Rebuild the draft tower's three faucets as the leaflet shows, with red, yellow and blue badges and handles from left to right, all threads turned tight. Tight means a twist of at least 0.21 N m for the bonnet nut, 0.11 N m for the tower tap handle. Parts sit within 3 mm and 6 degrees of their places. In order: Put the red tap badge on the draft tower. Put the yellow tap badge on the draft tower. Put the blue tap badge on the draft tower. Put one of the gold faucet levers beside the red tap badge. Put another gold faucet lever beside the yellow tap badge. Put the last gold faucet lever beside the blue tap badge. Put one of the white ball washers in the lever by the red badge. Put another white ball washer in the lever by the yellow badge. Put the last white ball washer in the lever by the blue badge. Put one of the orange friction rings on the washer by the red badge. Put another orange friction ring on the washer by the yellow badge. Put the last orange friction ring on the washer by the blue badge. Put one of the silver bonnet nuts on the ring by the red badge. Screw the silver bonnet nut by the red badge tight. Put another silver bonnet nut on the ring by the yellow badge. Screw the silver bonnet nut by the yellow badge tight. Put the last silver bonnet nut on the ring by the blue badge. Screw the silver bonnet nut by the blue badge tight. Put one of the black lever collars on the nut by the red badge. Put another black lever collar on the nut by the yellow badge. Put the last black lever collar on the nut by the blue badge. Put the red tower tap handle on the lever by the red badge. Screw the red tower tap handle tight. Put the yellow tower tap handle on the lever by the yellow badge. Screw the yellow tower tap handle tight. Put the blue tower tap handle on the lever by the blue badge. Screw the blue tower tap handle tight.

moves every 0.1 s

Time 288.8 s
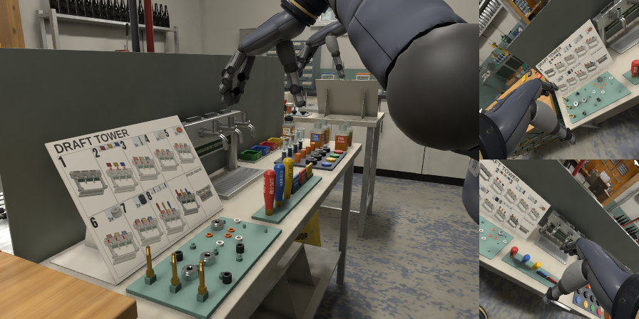C515 R554509496500600500410500544096t515488623i521606624m504606625r487607622l472604602e631491537 L511516401500600500590500456096t515512623i521394624m504394625r487393622l472396602e541506319

hold
R500498500 L500498500
R500494500e500494500 L500494500e500494500
R500489500e500488500 L500489500e500488500
R501484500e500483501 L501484500e500483500
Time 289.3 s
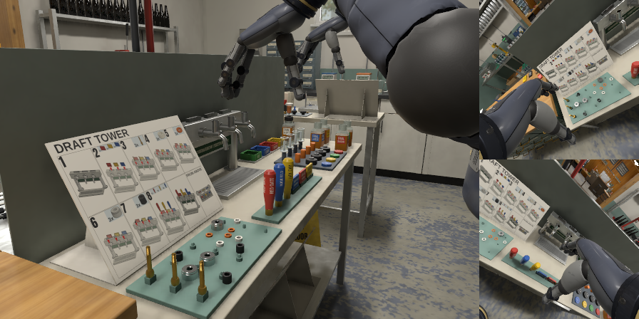C515 R553505496500600500410500544096t515488623i521606624m504606625r487607622l472604602e631488537 L511512401500600500590500456096t515512623i521394624m504394625r487393622l472396602e541504320

R501479500e500480500 L501479500e500480500
R500474500e500477499 L500474500e500477501
R500473500e499477498 L500474500e500477502
R500478500e500479500 L500478500e500479501
R500479500e500479500 L500479500e500479500
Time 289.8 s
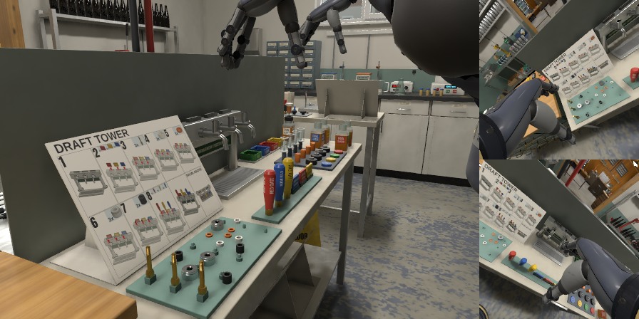C515 R554493496500600500410500544096t515488623i521606624m504606625r487607622l472604602e631477536 L511500401500600500590500456096t515512623i521394624m504394625r487393622l472396602e541492320

R500479500e500479500 L500478500e500479500
R501480500e500480500 L500479500e500480500
R501481500e500481500 L500481500e500481500
R500482500e500481500 L500482500e500481499
R500480500e500480500 L500480500e500480500
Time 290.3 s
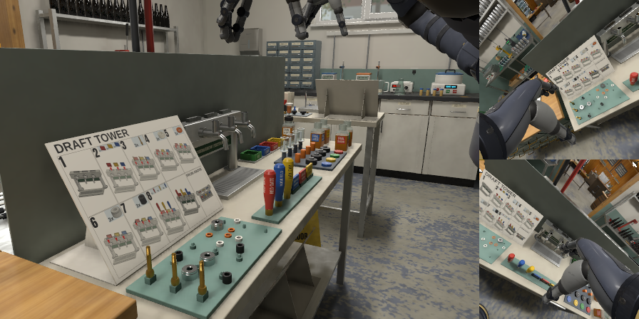C515 R554483496500600500410500544096t515488623i521606624m504606625r487607622l472604602e631466536 L511490401500600500590500456096t515512623i521394624m504394625r487393622l472396602e541481320

R500480500e500480500 L500480500e500480500
R500480500e500480500 L501480500e500480500
R500480500e500480500 L501480500e500480500
R500480500e500480500 L500479500e500480500
R500480500e500480500 L500480500e500480500
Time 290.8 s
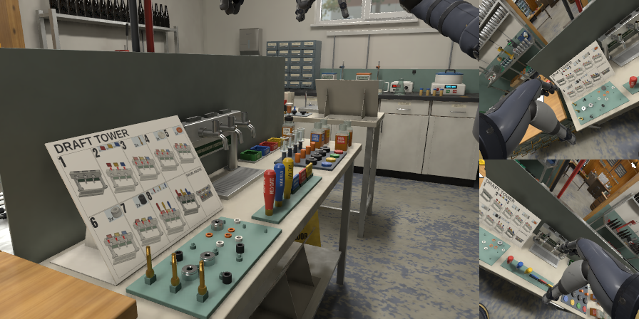C515 R554471496500600500410500544096t515488623i521606624m504606625r487607622l472604602e631455536 L511478401500600500590500456096t515512623i521394624m504394625r487393622l472396602e541471320

R500480500e500480500 L500480500e500480500
R500481500e500480500 L500481500e500481499
R501481500e500480500 L500481500e500480499
R501481500e500480501 L500481500e500480499
R500484500e500481502 L500484500e501481498
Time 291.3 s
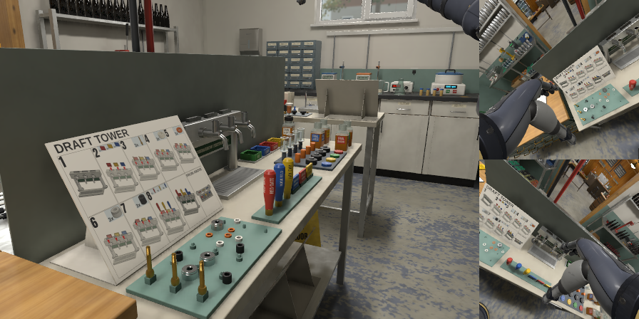C515 R554462496500600500410500544096t515488623i521606624m504606625r487607622l472604602e631444536 L511469401500600500590500456096t515512623i521394624m504394625r487393622l472396602e541460320

R500489500e500486501 L501489500e501486498
R500495500
L500499500
hold
hold
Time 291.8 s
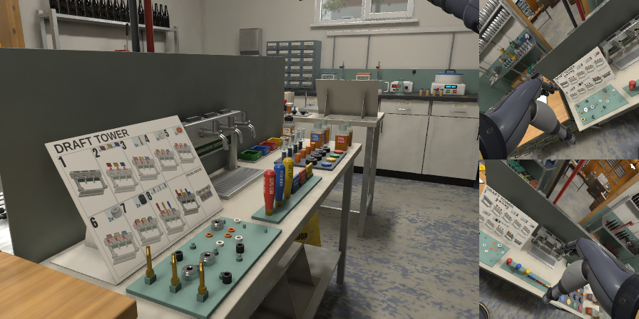C515 R553459496500600500410500544096t515488623i521606624m504606625r487607622l472604602e631441537 L511466401500600500590500456096t515512623i521394624m504394625r487393622l472396602e542456319

hold
hold
B500500497
B500500490
B500500481
B500500473
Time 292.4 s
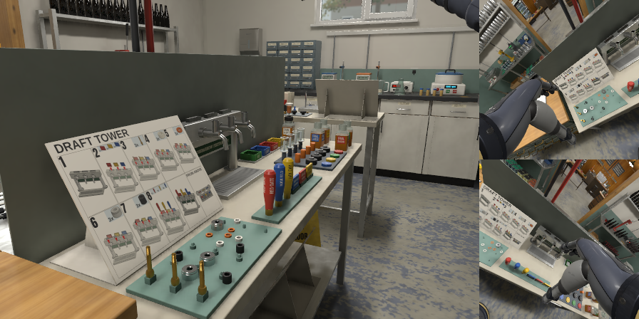C515 R555459498500600500411500545096t515488623i521606624m504606625r487607622l472604602e635441537 L511466403500600500589500455096t515512623i521394624m504394625r487393622l472396602e539456322

B500500465
R502500502 L501499502 B500500458
B500500451
B500500444
B500500438
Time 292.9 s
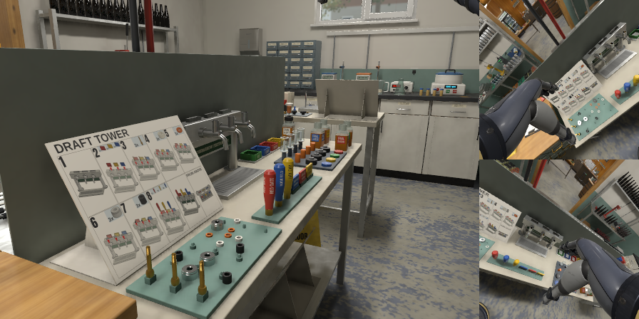C515 R570459511500600500419500558096t515488623i521606624m504606625r487607622l472604602e656441537 L512466424500600500581500442096t515512623i521394624m504394625r487393622l472396602e526456341

R501499501 L501500501 B500500432
B500500428
B500500424
B500500421
B500500418
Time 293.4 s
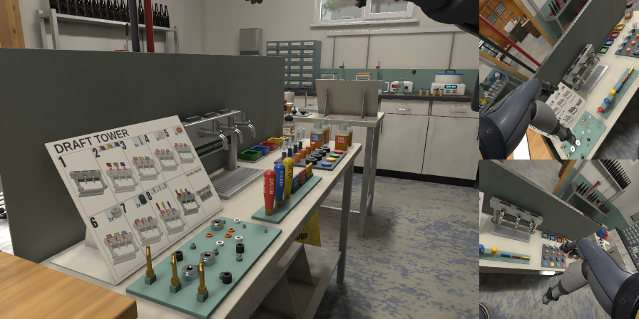C515 R603459529500600500439500579096t515488623i521606624m504606625r487607622l472604602e690441530 L522466462500600500561500421096t515512623i521394624m504394625r487393622l472396602e512456376

L500499500 B500500416
B500500415
B500500416
B500500417
B500500418
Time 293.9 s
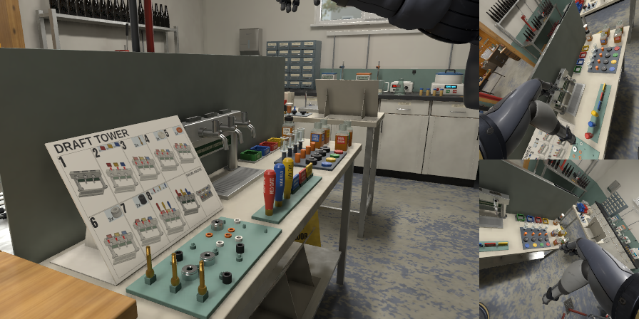C515 R642459537500600500466500594096t515488623i521606624m504606625r487607622l472604602e725441511 L544466498500600500534500406096t515512623i521394624m504394625r487393622l472396602e509456419

B500500420
B500500424
B500500429
L500500499 B500500434
B500500439
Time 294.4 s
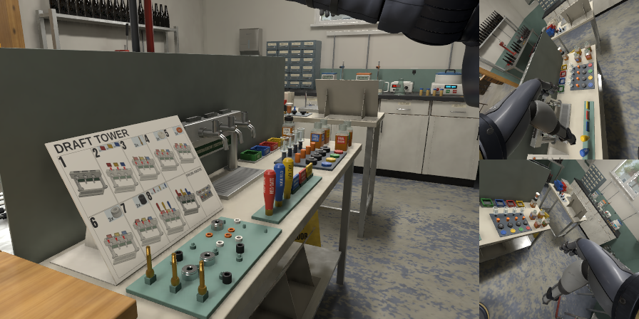C515 R677459533500600500493500600096t515488623i521606624m504606625r487607622l472604602e750441485 L573466523500600500507500400096t515512623i521394624m504394625r487393622l472396602e517456456

L499500499 B500500445
B500500452
R499500500 B500500459
B500500467
R498500500 B500500475
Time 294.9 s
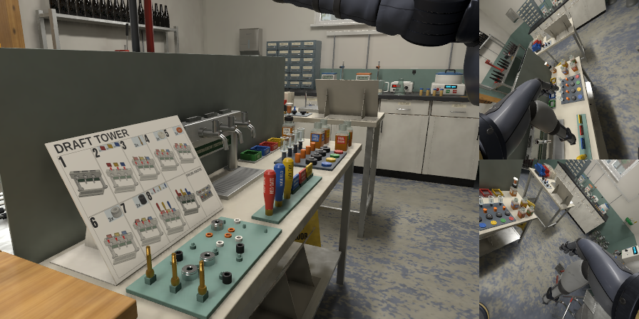C515 R696459526500600500509500600096t515488623i521606624m504606625r487607622l472604602e761441467 L592466533500600500491500400096t515512623i521394624m504394625r487393622l472396602e527456477

L498500499 B500500483
B500500491
B504500498
B513500500
B525500501
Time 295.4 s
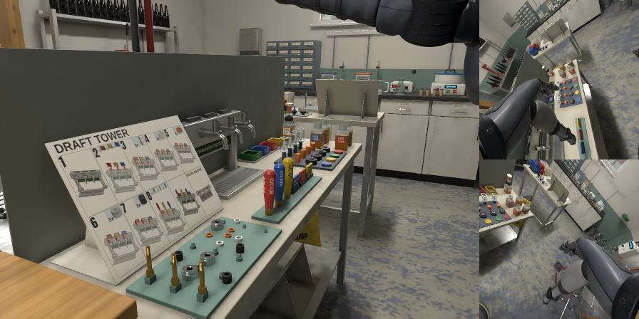C515 R701458524500600500514500599096t515488623i521606624m504606625r487607622l472604602e763441465 L597466535500600500486500401096t515512623i521394624m504394625r487393622l472396602e529456483

B537500500
R501503508 B548500500
B556500500
B562500500
B565500500
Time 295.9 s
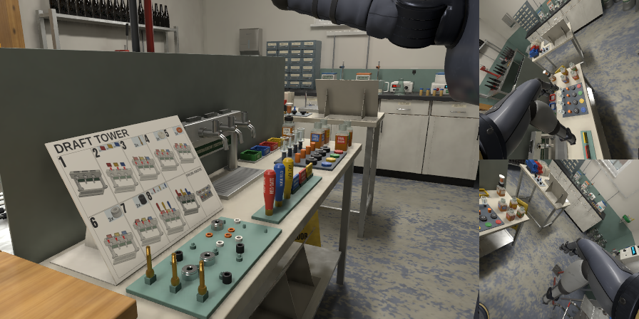C515 R704459552500600500514500599096t515488623i521606624m504606625r487607622l472604602e767441491 L601466563500600500486500401096t515512623i521394624m504394625r487393622l472396602e533456509

B564500500
B561500500
B556500500
B548500500
B537500500
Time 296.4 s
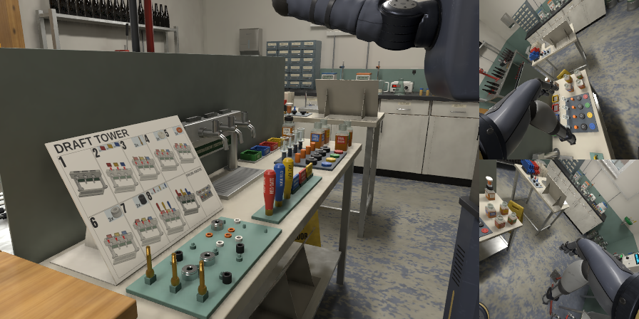C515 R709459584500600499514501599096t515488623i521606624m504606625r487607622l472604602e771441522 L605466595500600500486500401096t515512623i521394624m504394625r487393622l472396602e537456540

B525500500
B513500500
B504500503
L499498495 B499500512
B499500524
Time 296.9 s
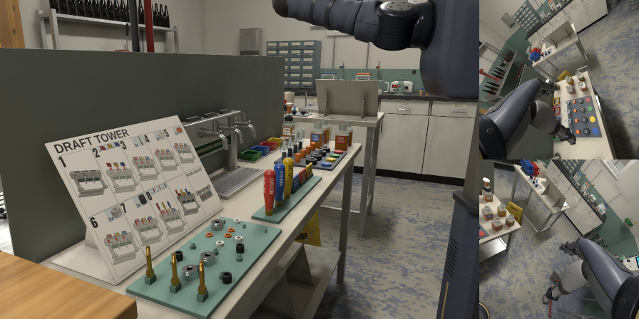C515 R708459590500600500512500599096t515488623i521606624m504606625r487607622l472604602e771441530 L605466600500600500487500401096t515512623i521394624m504394625r487393622l472396602e537456545

L498500500 B500500535
B500500545
R497501503 B500500554
L498500499 B500500562
B500500568
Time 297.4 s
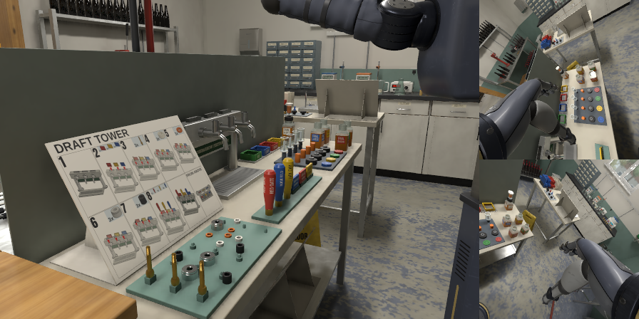C515 R687459598500600500495500600096t515488623i521606624m504606625r487607622l472604602e760441549 L583466589500600500505500400096t515512623i521394624m504394625r487393622l472396602e526456523

B500500574
B500500578
B500500580
B500500581
L500500499 B500500580
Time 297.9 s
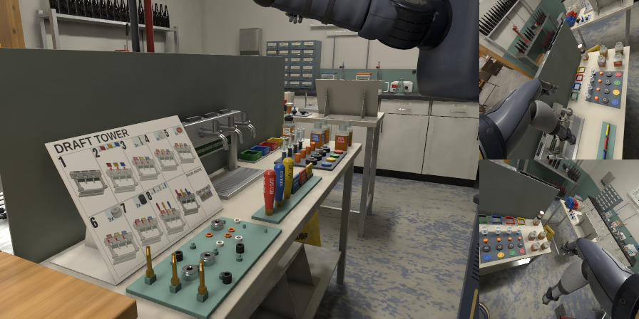C515 R650459602500600500467500594096t515488623i521606624m504606625r487607622l472604602e734441576 L553466564500600500533500406096t515512623i521394624m504394625r487393622l472396602e518457484

R500499499 B500500577
B500500573
B500500568
B500500561
B500500552
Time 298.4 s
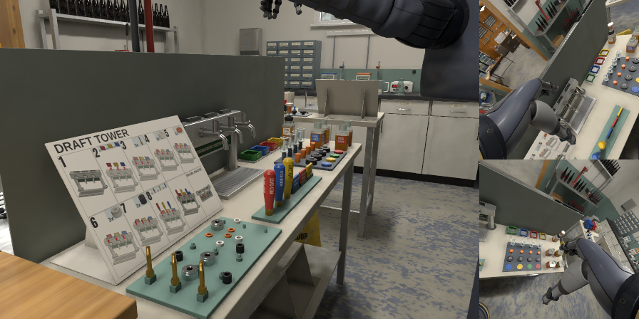C515 R617459596500600500443500582096t515488623i521606624m504606625r487607622l472604602e705441593 L534466533500600500557500418096t515512623i521394624m504394625r487393622l472396602e520457448

R502500500 L501499501 B500500543
B500500533
B500500522
R502500501 L502500502 B500500510
R502500502
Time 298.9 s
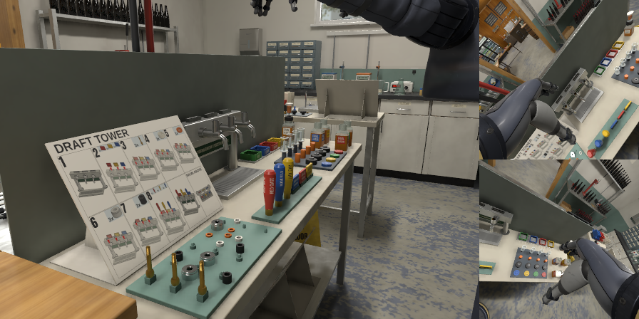C515 R604459591500600500435500576096t515488623i521606624m504606625r487607622l472604602e692441598 L528466520500600500565500424096t515512623i521394624m504394625r487393622l472396602e524456434

hold
hold
hold
hold
hold
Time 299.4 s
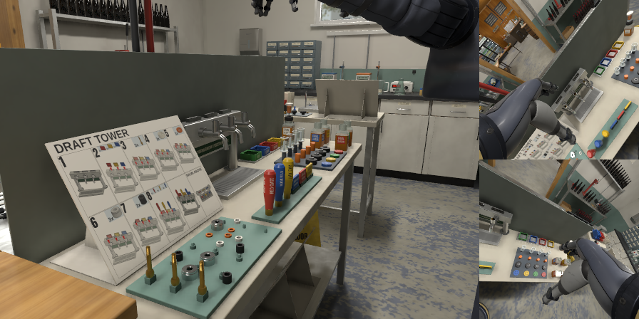C515 R605459592500600500435500576096t515488623i521606624m504606625r487607622l472604602e692441598 L528466521500600500565500424096t515512623i521394624m504394625r487393622l472396602e524456434

Li499500500m500510500r500504501
Li497500500m500534493r500524499l501512505
Li495500500m501554471r501557481l504543504
Li495500500m502547457r502558455l507562480
Lm502524463r503535451l505548455
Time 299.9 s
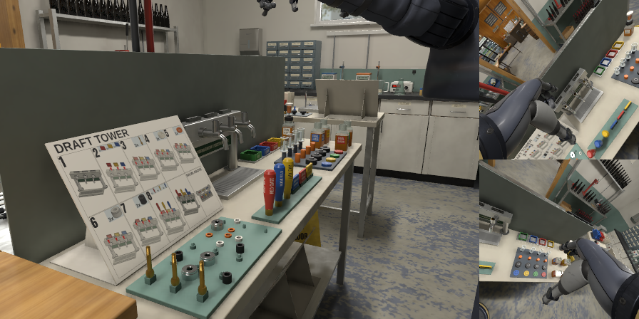C515 R605459592500600500435500576096t515488623i521606624m504606625r487607622l472604602e692441598 L528466521500600500565500424075t515512623i516395624m505449597r489451600l476442604e524456434

Lr501509469l502519458
Lm500502493l500501480
Lm500501495r500500498l500499494
Lr500500498l500499497
Ll501500498
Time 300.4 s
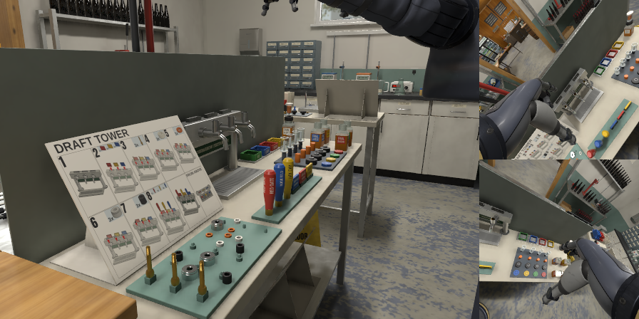C515 R605459592500600500435500576096t515488623i521606624m504606625r487607622l472604602e692441598 L528466521500600500565500424072t515512623i515395624m506457575r490460569l478461562e524456434

Lr500500498l501500499
Lr500500498
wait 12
R506506505 L505505504t500498500i500504501
R513513510 L510511508t500490502i500516502
R522521517 L514524511500498500500t500487501i500517501
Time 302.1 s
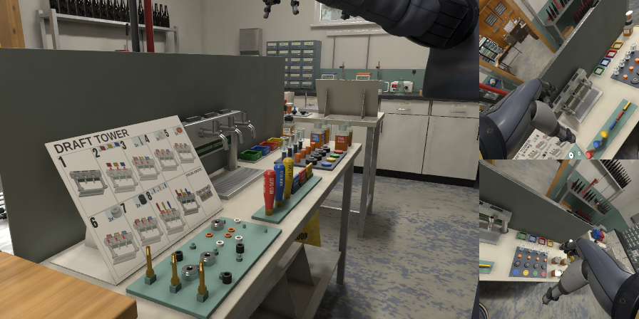C515 R606460593500600500435500576096t515488623i521606624m504606625r487607622l472604602e695443599 L529467521500600500565500424068t515510623i515398624m506457574r490460567l479461560e523457435

R529526521 L516536512500497500500t500486500i500513500
R534530522 L515545512500496500500t500489500i500511500
R535531521 L513549511500496500500t500488500i500513500
R536532520 L512551509500495500500t500486500i500512500e496511507
R537531519 L512552508500495500500t500488500i500512500
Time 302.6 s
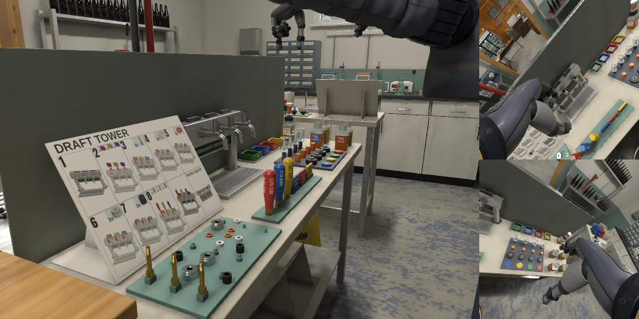C515 R625477605500600500435500576096t515488623i521606624m504606625r487607622l472604602e716458599 L537492528500600500571500429032t515487624i515424625m506457574r490460567l479461560e521462439

R538531517 L512551509501495500500t500490500i500511500
R539531516 L511551509501494500500t500491500i500505500
R540531514 L510552508500494501500t500491500i500505500
R540530513 L511552508500494501500t500499499i500505499l500500499e496517521
R539528511 L510552508500493500500t500493498i501513497m500500498r500500498l500499498e498519525
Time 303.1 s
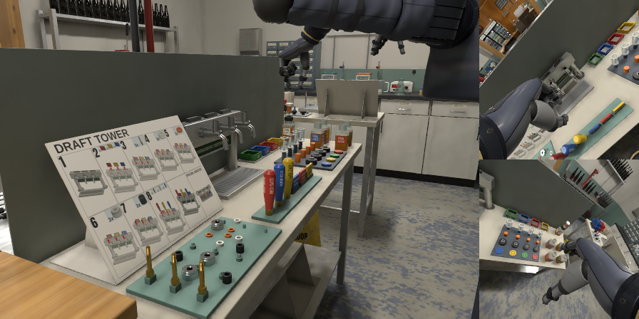C515 R643492612500600500435500576096t515488623i521606624m504606625r487607622l472604602e738472589 L543517532499600500577501436013t515474624i515434626m506457574r490460567l479461560e519471448

R537526509 L510552508500493500500t500499500i500501500m500499500r500500499l500499500e498521525
R529520506e518509483 L510553507500494500500t501492499i501505499m500500499r500500499l500500499e500524524
R519514504e515511484 L509553507501494500500t500501501i499494501m500500501r500500501l500500501e502526524
R509507502 L508552507501494501500t499500501
L508552507500495501500t499502501i499495501
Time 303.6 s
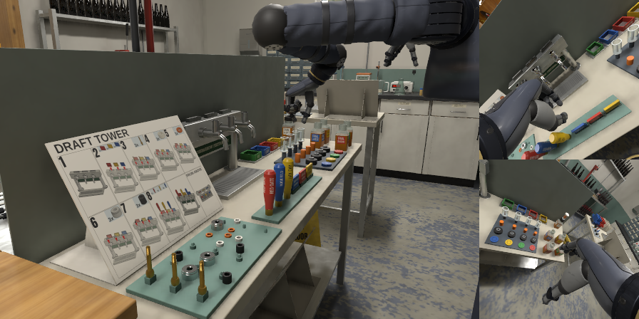C515 R659503616500600500435500576096t515488623i521606624m504606625r487607622l472604602e750479578 L548545536499600501584501446007t516470624i516439625m506457574r490460566l478461559e519485461

L508552507500495500500
R500500500 L508552507500495500500e508529520
L508549505501496500500e509525518
L507543505501497500500
L505533503
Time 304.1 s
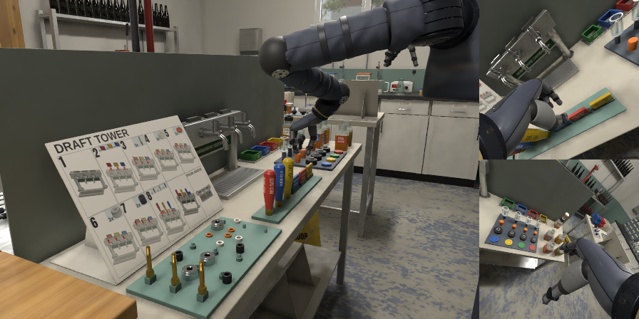C515 R659503616500600500435500576096t515488623i521606624m504606625r487607622l472604602e750479578 L553574540499600501589501453010t515471624i515436625m506457574r490460566l478461560e524500471

L503522502
L501511500
hold
hold
hold
hold
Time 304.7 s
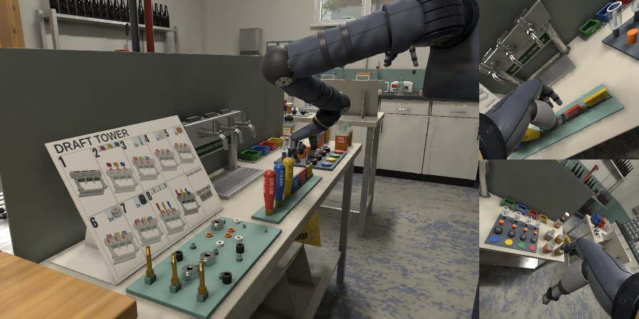C515 R659503616500600500435500576096t515488623i521606624m504606625r487607622l472604602e750479578 L553580541499600501589501454010t515471624i515436625m506457574r490460566l478461560e525504472

hold
L499507501
L499515501
L500519500
L500518500500500501500e504507505
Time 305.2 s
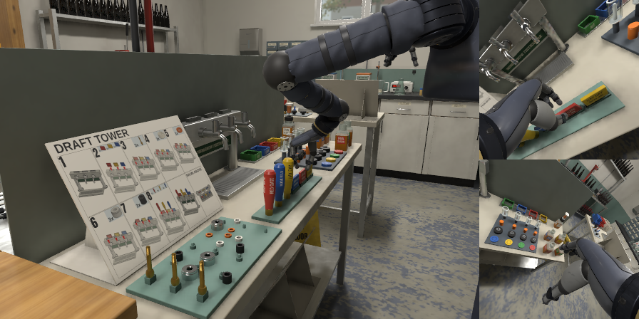C515 R659503616500600500435500576096t515488623i521606624m504606625r487607622l472604602e750479578 L553586541499600501589501454010t515471624i515436625m506457574r490460566l478461560e526507473

L500514500
L500509501500500500500
L500505500
hold
hold
Lt500495500i500503500
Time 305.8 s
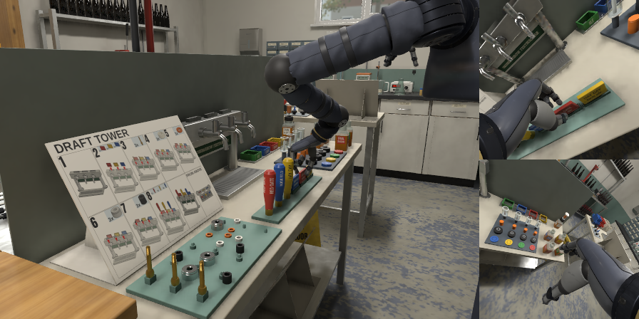C515 R659503616500600500435500576096t515488623i521606624m504606625r487607622l472604602e750479578 L553590541499600500589501454010t515471624i515436625m506457574r490460566l478461560e527508474

Lt500494500i500504500
Lt500494500i500504500
Lt500495500i500505500
Lt500495500i500505500
Lt500495500i501505500
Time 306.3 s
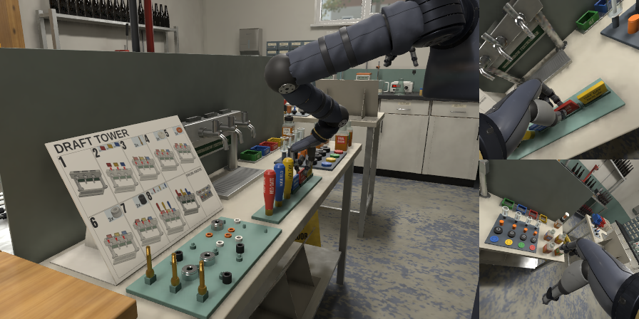C515 R659503616500600500435500576096t515488623i521606624m504606625r487607622l472604602e750479578 L553590541499600500589501454000t515463625i516442626m506457574r490460566l478461560e527508474

Lt500498499i500502499
Lt501494497i501507497m500500499r500500499l501500499
Lt501489496i502511496m500500497r500500497l501500497
Lt501487496i502512496
Lt501487496m500500497r500500497l501500497
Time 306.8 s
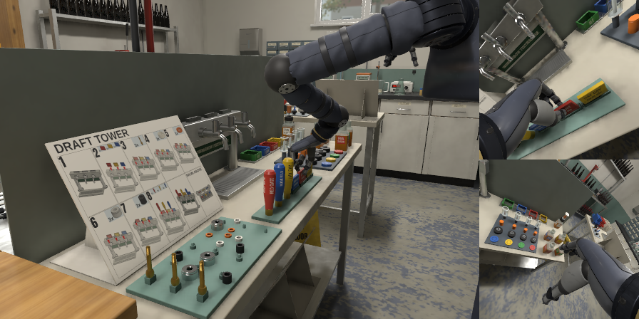C515 R659503616500600500435500576096t515488623i521606624m504606625r487607622l472604602e750479578 L553590541499600500589501454000t515462624i516444625m506456572r490460564l479460558e527508474

Lm500500497r500500497
Lm500500497r500500497l500500498
Lm500500497r500500497l500500498
hold
Lm500500497r500499497l500499498
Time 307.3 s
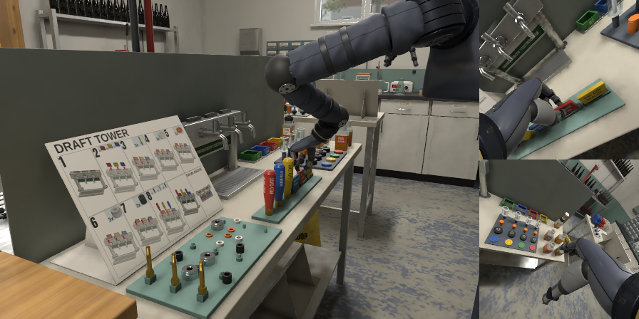C515 R659503616500600500435500576096t515488623i521606624m504606625r487607622l472604602e750479578 L553590541499600500589501454000t515461624i516444625m506456567r490460559l479460554e527508474

L500496500
L500492500m500500497l500499498
L500489500
L500489500m500499498r500499499l500499499
L500486500
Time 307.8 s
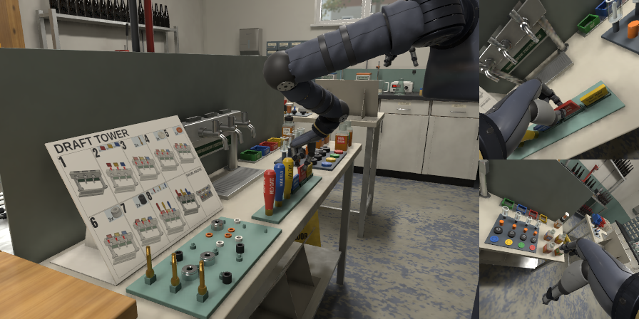C515 R659503616500600500435500576096t515488623i521606624m504606625r487607622l472604602e750479578 L553586541499600500589501454000t515461624i516444625m507455564r490459557l478459551e527507473

L499481500
L499471500r500499499e494484497
L498461500501500500500e492478496
L495452499e491473493
L493447499501500500500e491471490
